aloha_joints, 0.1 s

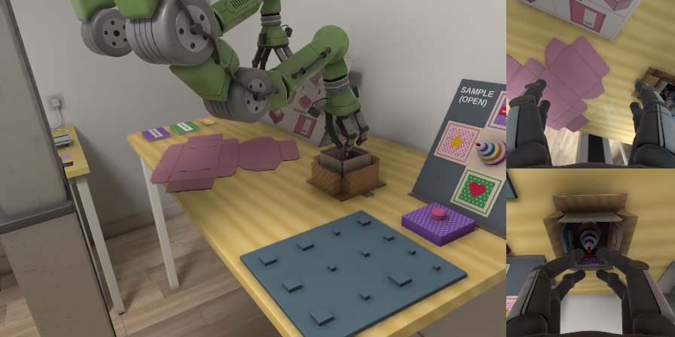R joints -19 20 12 72 139 111 74, 594 -38 115, 23 0 -97, 1 100 0, 17, tips 19 -17 147, 18 16 146, -18 16 146, -18 -17 146. L joints 9 9 67 35 125 142 -136, 575 272 249, 0 0 -100, 31 -95 0, 126, tips 18 74 147, 18 -74 147, -18 -74 147, -18 74 147. Torso joints 819. Base. Camera -50 -779 476, 40 83 -39, 87 -48 -10
[0.149, 0.155, 1.162, 0.603, 2.177, 2.472, -2.371, 1.00, 0.018, 0.074, 0.147, 0.018, -0.074, 0.147, -0.018, -0.074, 0.147, -0.018, 0.074, 0.147, -0.339, 0.345, 0.209, 1.258, 2.432, 1.940, 1.283, 0.14, 0.019, -0.017, 0.147, 0.018, 0.016, 0.146, -0.018, 0.016, 0.146, -0.018, -0.017, 0.146, 0.819, 0.000, 0.000, 0.000]

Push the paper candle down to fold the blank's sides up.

[0.149, 0.157, 1.160, 0.603, 2.177, 2.472, -2.370, 1.00, 0.018, 0.074, 0.147, 0.018, -0.074, 0.147, -0.018, -0.074, 0.147, -0.018, 0.074, 0.147, -0.330, 0.375, 0.284, 1.215, 2.320, 2.209, 1.123, 0.38, 0.019, -0.034, 0.147, 0.018, 0.034, 0.146, -0.018, 0.034, 0.146, -0.018, -0.034, 0.146, 0.819, 0.000, 0.000, 0.000]
